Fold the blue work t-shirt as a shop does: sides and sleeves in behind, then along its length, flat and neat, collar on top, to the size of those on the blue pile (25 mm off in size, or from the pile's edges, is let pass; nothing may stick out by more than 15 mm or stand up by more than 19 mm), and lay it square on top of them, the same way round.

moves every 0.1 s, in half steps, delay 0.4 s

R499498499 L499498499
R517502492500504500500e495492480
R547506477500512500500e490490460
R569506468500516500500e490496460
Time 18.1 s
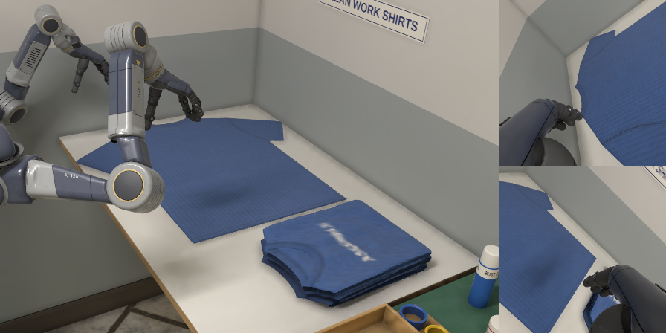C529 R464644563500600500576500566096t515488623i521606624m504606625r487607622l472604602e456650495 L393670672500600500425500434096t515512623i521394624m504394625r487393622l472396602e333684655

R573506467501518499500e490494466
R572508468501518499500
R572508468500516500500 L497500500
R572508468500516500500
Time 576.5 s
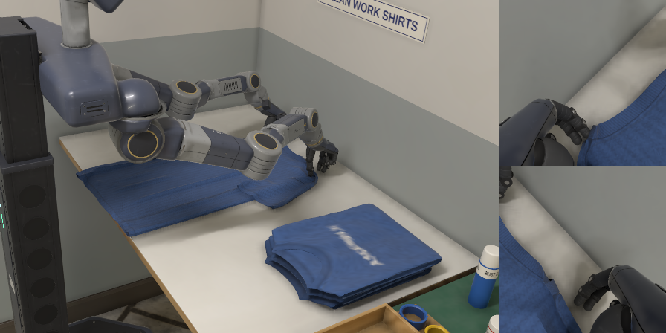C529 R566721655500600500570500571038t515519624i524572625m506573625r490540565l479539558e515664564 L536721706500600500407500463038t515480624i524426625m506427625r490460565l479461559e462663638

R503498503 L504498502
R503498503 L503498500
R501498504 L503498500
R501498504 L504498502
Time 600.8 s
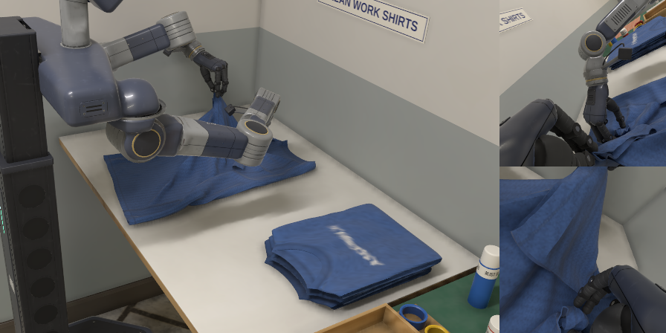C529 R515716679500600502486498599027t515526625i523568625m506568626r490541566l478539560e511662575 L486681702530594482419535548000t515460625i525452625m506451626r490457556l478458551e456619656

R506466475504504502500e516486471 L485514495
R508464468503504500500e517488465 L479516495
R510464461503504500500e518488461 L478520494499502499500
R513466455503504500500 L479522495
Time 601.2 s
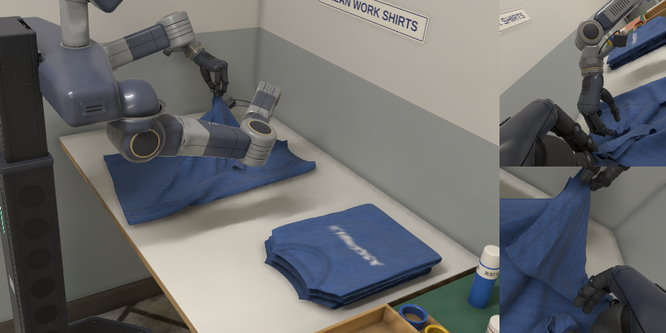C529 R515708678499600505487495599027t515526625i523568625m506568626r490541566l478539560e513660572 L486681701530594482419535548000t515460625i525452625m506451626r490457556l478458551e456619655

R514468448504504502500 L477526496499502499500
R516470444504504502500 L475528494e498512513
R515472440503506500500 L476528492500502497500e495506515
R515474440503506500500 L476528492e492502518
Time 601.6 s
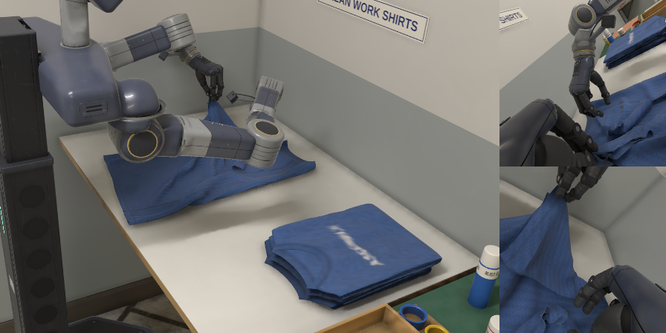C529 R517701672500600508491492599027t515526625i523568625m506568626r490541566l478539560e517657564 L482685701530594482420535548000t515460625i525452625m506451626r490457556l478458551e456621656

R512480442504504502500 L476532492499502499500e492506518
R509484445504504502500 L478534491499502499500e495514515
R506484448 L478536491499504499500e498520513
R503486451500502500500 L478534491
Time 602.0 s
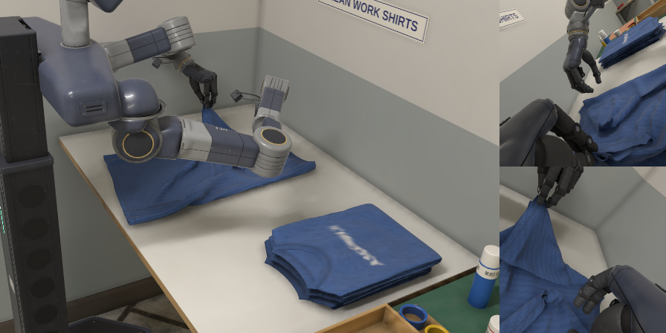C529 R521694660500599511494489599027t515526625i523568625m506568626r490541566l478539560e521656551 L478691700531593481421537549000t515460625i525452625m506451626r490457556l478458551e456623659

R500488450500502500500 L479534492499502499500
R497490450500504500500 L480536491499502499500
R494490450 L483536491499502499500
R493492452e494496459 L486534491499502499500
